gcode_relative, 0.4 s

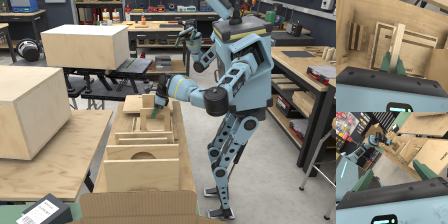R 293 -243 1215, 28 88 -38, 78 -44 -45, 110. L 475 279 958, 37 1 -93, 4 -100 0, 12. Base. Camera 399 1465 1606, 0 -88 -47, -100 0 0

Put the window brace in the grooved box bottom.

T2 G91 G1 X-0.6 Y-0.4 Z-5.8 A0.0 B0.0 C0.0 S0.0
